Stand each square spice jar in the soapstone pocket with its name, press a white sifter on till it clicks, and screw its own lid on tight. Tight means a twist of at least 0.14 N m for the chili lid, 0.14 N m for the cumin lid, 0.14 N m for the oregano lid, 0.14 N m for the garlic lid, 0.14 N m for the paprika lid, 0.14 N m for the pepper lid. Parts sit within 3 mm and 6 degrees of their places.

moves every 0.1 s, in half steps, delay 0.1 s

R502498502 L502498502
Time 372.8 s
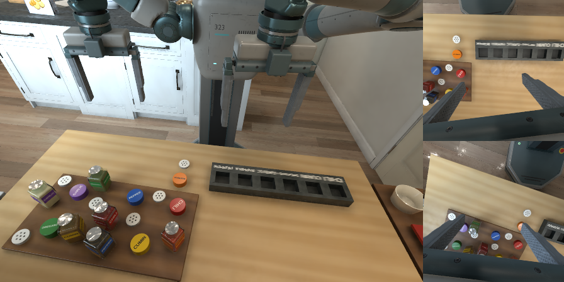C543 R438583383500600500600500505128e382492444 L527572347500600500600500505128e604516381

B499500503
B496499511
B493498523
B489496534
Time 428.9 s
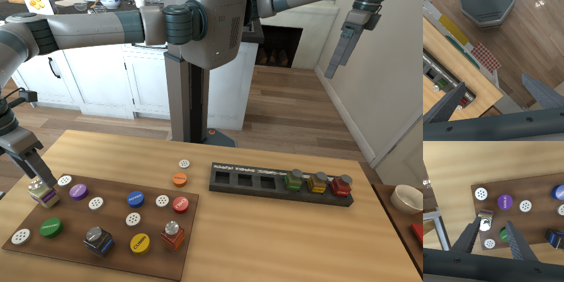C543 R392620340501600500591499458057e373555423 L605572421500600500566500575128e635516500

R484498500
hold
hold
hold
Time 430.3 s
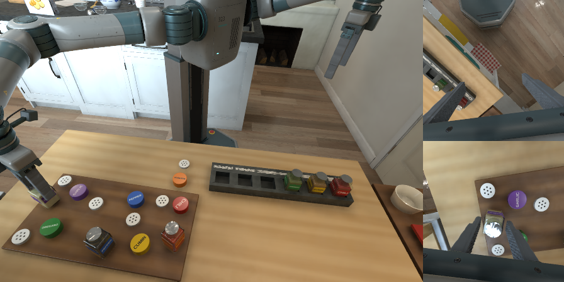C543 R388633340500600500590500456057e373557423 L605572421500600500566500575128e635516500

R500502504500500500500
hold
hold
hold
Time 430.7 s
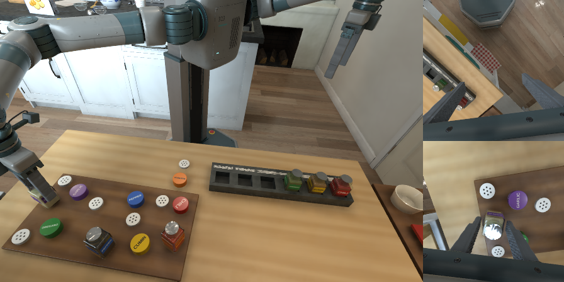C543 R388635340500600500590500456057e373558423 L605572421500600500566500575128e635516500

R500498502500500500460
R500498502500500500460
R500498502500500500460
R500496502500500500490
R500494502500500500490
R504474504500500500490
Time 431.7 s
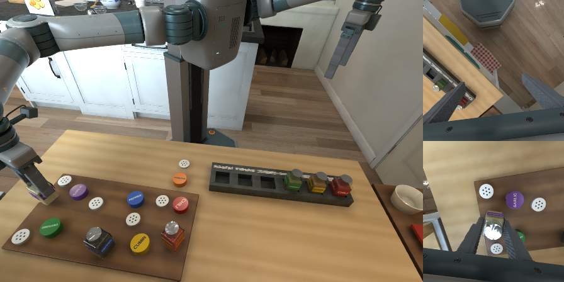C543 R389629340500600500590500456044e373556423 L605572421500600500566500575128e635516500

R647446518500492500500e515498464
R663468519500490500500e523498451
R671484521500490498500e530500439
R673492523500490498500e538500429
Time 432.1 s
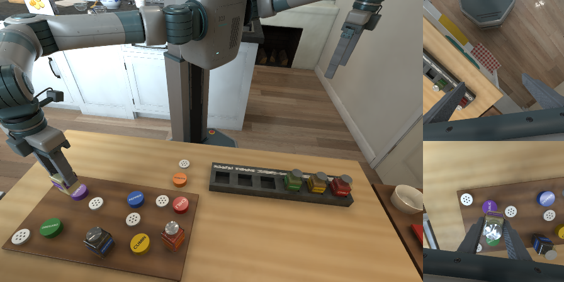C543 R410620342499600500591501459044e375555419 L605572421500600500566500575128e635516500

R675496523500490498500e546500421
R675498525500490498500e555500412
R677500523502490498500e565500404
R675500523502488498500e575500398
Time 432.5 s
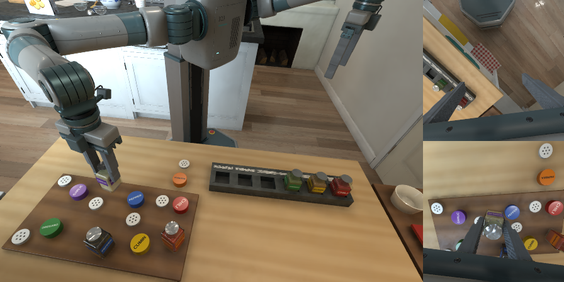C543 R438619345499600500593501464044e381555408 L605572421500600500566500575128e635516500

R675500523500488498500
R675500523500488498500
R675500523500490498500
R675500523500490498500
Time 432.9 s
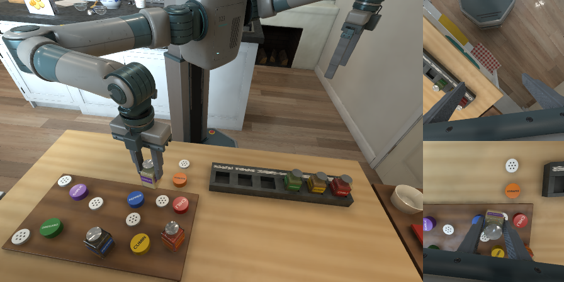C543 R466620348499600500595501470044e393555392 L605572421500600500566500575128e635516500

R675500523500490498500
R675500525500490500500
R675500525500490500500
R675500523500490498500e654500421 Le498502496
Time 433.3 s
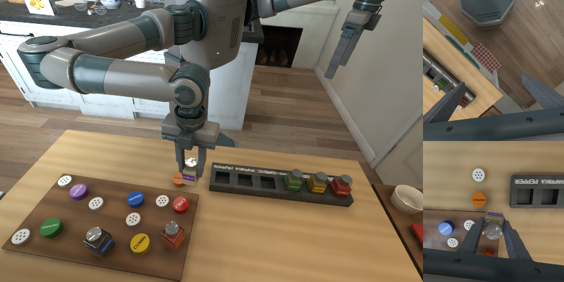C543 R494620351499600500597501475044e413555375 L605572421500600500566500575128e635516500

R673500523500490498500
R673500523498490498500
R671502523498488498500
R663506521498488498500
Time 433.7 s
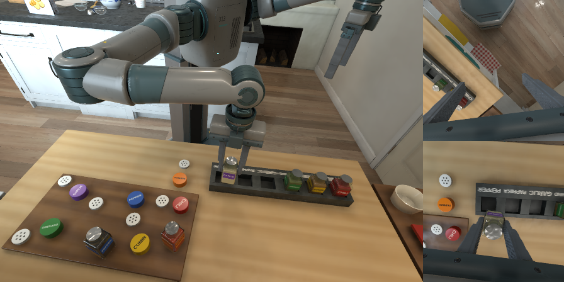C543 R522621354499600501598501481044e438555363 L605572421500600500566500575128e635516500

R645510520500490498500
R613514517500492498500
R580516514500492498500
R546512509
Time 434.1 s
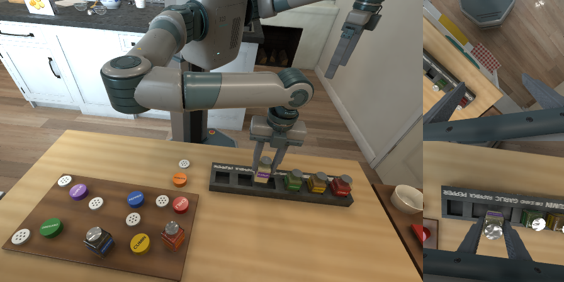C543 R546623356499600501599501487044e461556358 L606572421500600500566500575128e635516500

Re526496497
hold
hold
hold
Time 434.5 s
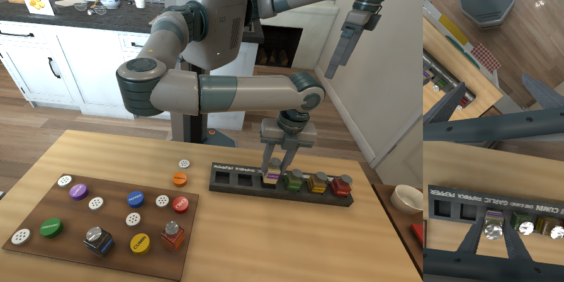C543 R552625357500600500599500489044e466557357 L605572421500600500566500575128e635516500

hold
R500506504
R500514504
R500524504
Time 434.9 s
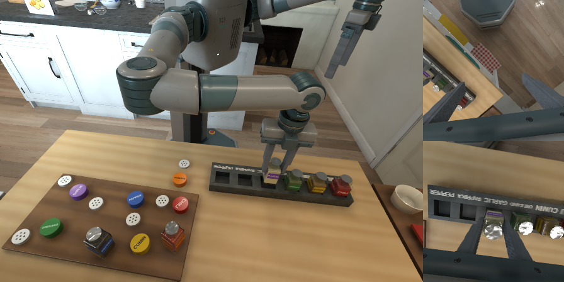C543 R552625357500600500599500489044e467556357 L605572421500600500566500575128e635516500

R500530502
R500534502
R500538502
R500532502
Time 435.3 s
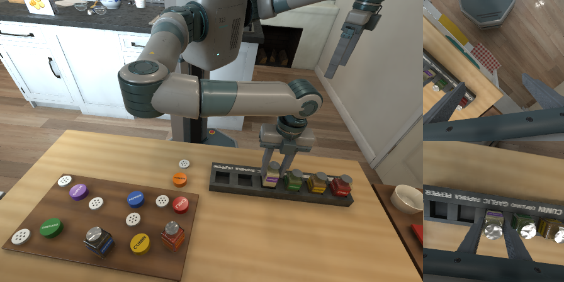C543 R552630357500600501599500489044e467558357 L605572421500600500566500575128e635516500

R500522502
R500512502498500500500
hold
hold
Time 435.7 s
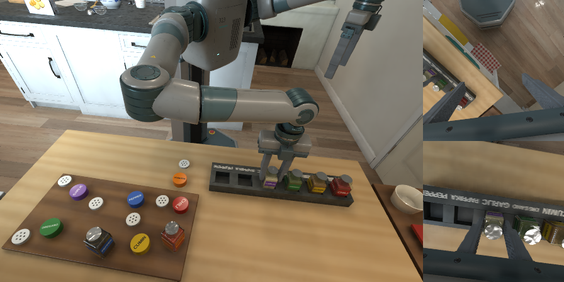C543 R552635357500600500599500489044e467561357 L605572421500600500566500575128e635516500

hold
R500498502500500500513
hold
hold
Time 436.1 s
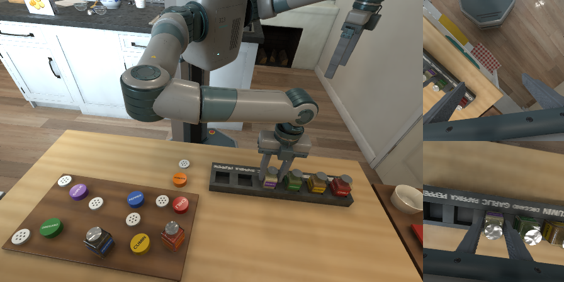C543 R552635357500600500599500489057e467561357 L605572421500600500566500575128e635516500

R500498504
R500494504
R500474504
R498448502
R496408500500502500500
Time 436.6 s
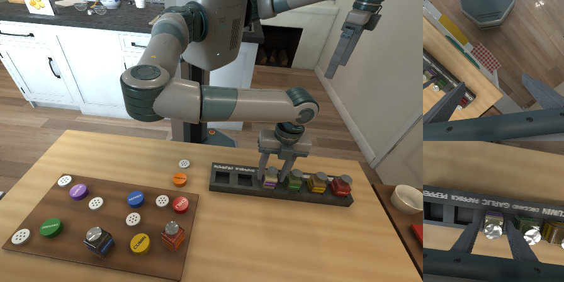C543 R552633357500600500599500489057e467560357 L605572421500600500566500575128e635516500

R486382492
R453380473500508500500
R416402450500514500500e426458508
R384444427500522500500
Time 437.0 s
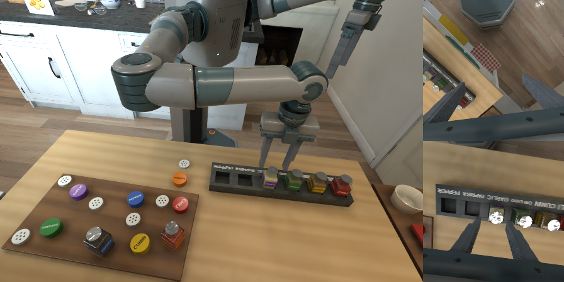C543 R548616355500600500599500487057e465554358 L606572421500600500566500575128e635516500

R365480416500526500500
R357506412500528502500
R355516410500528502500
R355520410500528502500
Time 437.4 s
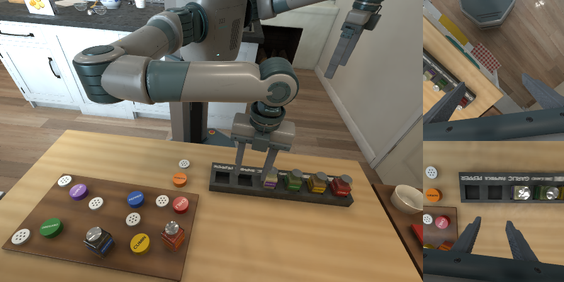C543 R527613341501600500596500473057e447552360 L605572421500600500566500575128e635517500

R353520408500528502500
R353522408498528500500e415508533
R353522410498528500500e425504532
R363520416498528500500
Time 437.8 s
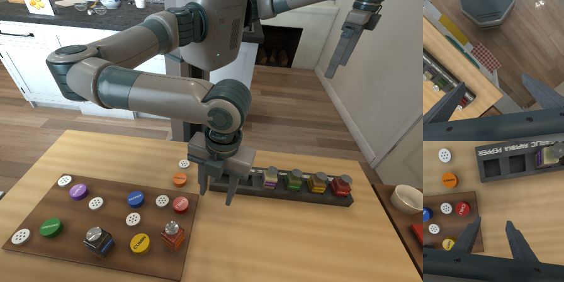C543 R504617326500600501591500458057e431555365 L605572421500600500566500575128e635517500

R376516424498528502500
R402512439498524502500
R427508456498518502500
R457504475
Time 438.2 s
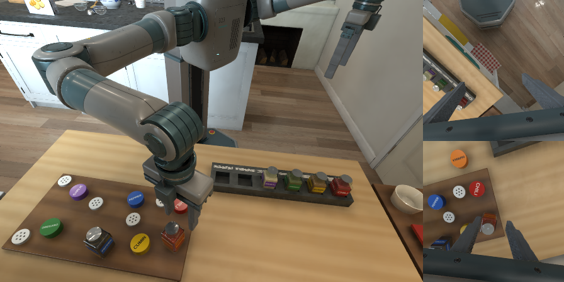C543 R485620314500600501584500446057e421555370 L605572421500600500566500575128e635516500

R478500489
hold
hold
hold
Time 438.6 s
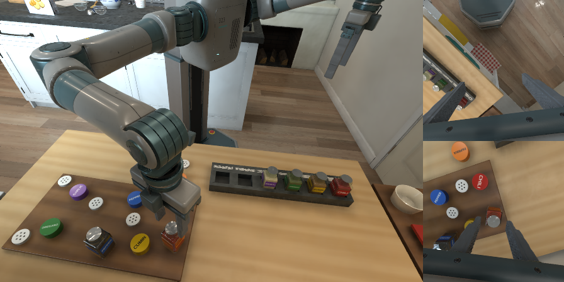C543 R481620311500600500582500443057e420556371 L605572421500600500566500575128e635516500

hold
R500514502
R500532502
R500556502
R500568502
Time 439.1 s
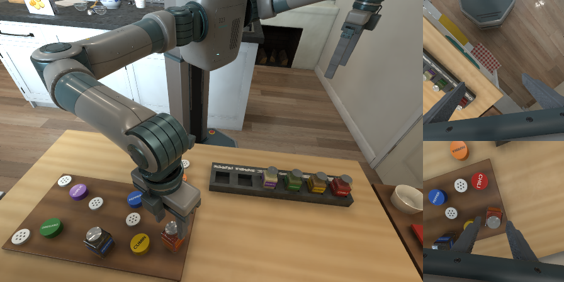C543 R481623311500600500582500443057e420556371 L605572421500600500566500575128e635516500

R500564502
R500550502
R500530504
hold
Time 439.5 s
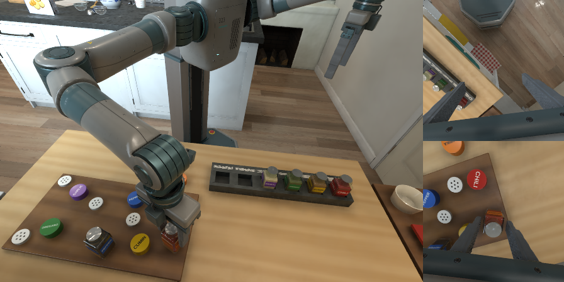C543 R481634311499600500582501443057e420558371 L605572421500600500566500575128e635516500

hold
hold
hold
R500496502500498500460
R500496502500498500460
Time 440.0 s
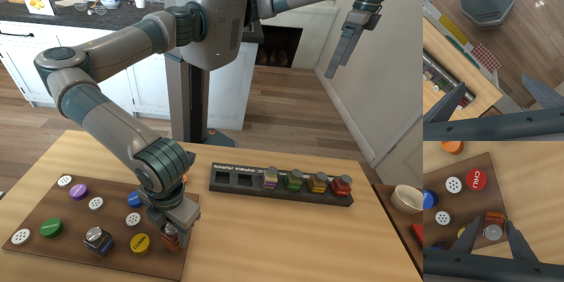C543 R481635311500600500582500443057e420558371 L605572421500600500566500575128e635516500

R500496502500500500460
R500496502500500500490
R504486506500500500490
R510470514500500500490
R533458533
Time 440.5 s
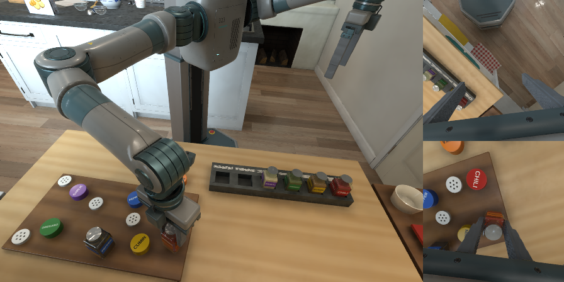C543 R481635311499600500583501444044e420558371 L605572421500600500566500575128e635516500

R562454560500498498500
R591460585500490500500
R609468603500480500500e535492481
R619478612500472500500e549494475
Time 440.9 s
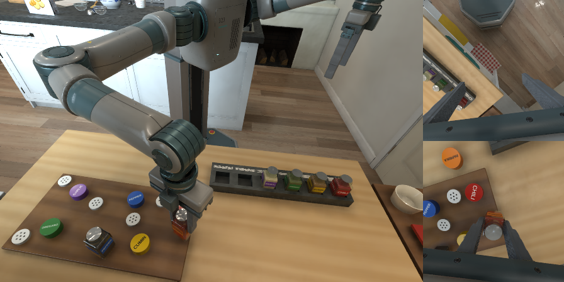C543 R489629319500600500583500445044e421557370 L605572421500600500566500575128e635516500

R624484616500466500500e557494470
R624490620502462500500e571498468
R624490620502462500500e581498468
R620492616502460500500e589498467
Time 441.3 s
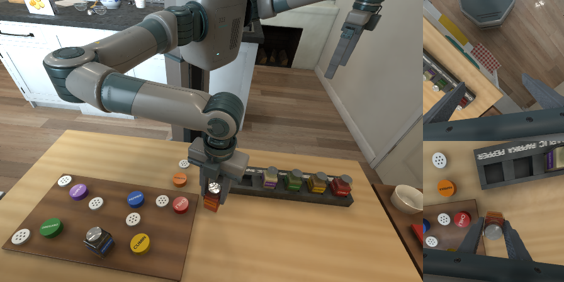C543 R509626336500600499592500460044e429557366 L605572421500600500566500575128e635516500

R611492607502460500500e591498469
R593492591502464498500e581500476
R572494570500472498500e567500482
R547494549500482498500
